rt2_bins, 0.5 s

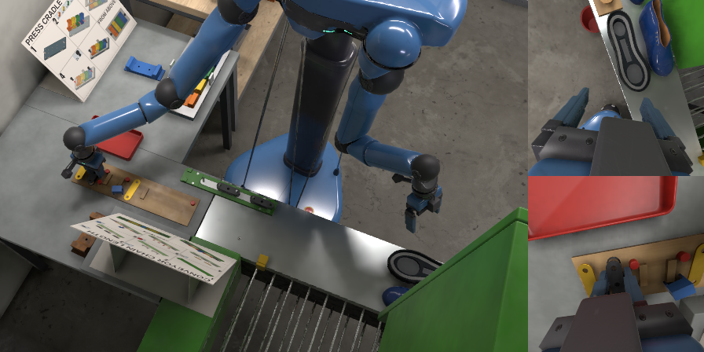R 547 -508 23, 0 0 -100, -17 99 0, 29. L 195 511 195, 13 35 -93, 93 -36 -1, 94. Base. Camera 930 333 1589, -39 -20 -90, -51 86 4

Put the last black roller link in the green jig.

0 127 128 127 128 128 128 255 128 128 128 128 128 128 0 128 128 128
